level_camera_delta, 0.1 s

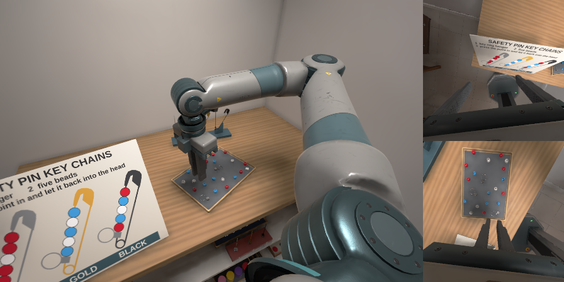R -37 450 429, 5 100 4, 68 0 -73, 19. L -404 230 151, 0 100 0, 67 0 74, 128. Base. Head -48 37. Camera 1402, 0 60 80, 100 0 0

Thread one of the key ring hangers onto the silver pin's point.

R508518502501526499500 L500500500500500500500 B500500500
